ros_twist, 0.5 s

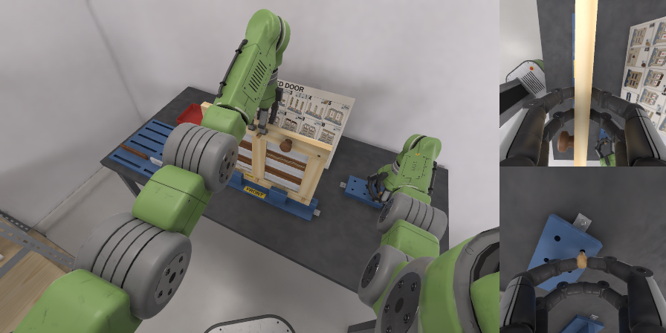R 491 -542 770, 0 13 -99, -100 6 0, 8, tips 18 -12 131, 18 12 131, -18 5 129, -18 -5 129. L 622 -129 1056, 0 0 -100, 81 -58 0, 15, tips 18 15 145, 18 -16 146, -18 -16 146, -18 15 146. Base. Head -9 52. Camera 110 -15 1523, 61 -9 -79, -15 -99 0

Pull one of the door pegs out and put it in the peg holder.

right_twist: {linear: {x: 0.001, y: 0.002, z: -0.046}, angular: {x: 0.02, y: -0.02, z: 0.00}}
right_gripper: {position: 0.000}
right_thumb: {thumb_x: 0.001, thumb_y: -0.010, thumb_z: 0.007}
right_index: {index_x: -0.002, index_y: 0.010, index_z: 0.014}
right_middle: {middle_x: 0.000, middle_y: 0.010, middle_z: 0.012}
right_ring: {ring_x: 0.000, ring_y: -0.010, ring_z: 0.012}
left_twist: {linear: {x: 0.000, y: 0.000, z: 0.000}, angular: {x: 0.00, y: 0.00, z: 0.00}}
left_gripper: {position: 0.000}
left_thumb: {thumb_x: 0.000, thumb_y: 0.000, thumb_z: 0.000}
left_index: {index_x: 0.000, index_y: 0.000, index_z: 0.000}
left_middle: {middle_x: 0.000, middle_y: 0.000, middle_z: 0.000}
left_ring: {ring_x: 0.000, ring_y: 0.000, ring_z: 0.000}
cmd_vel: {linear: {x: 0.000, y: 0.000}, angular: {z: 0.000}}
head: {pan: 0.00, tilt: 0.00}
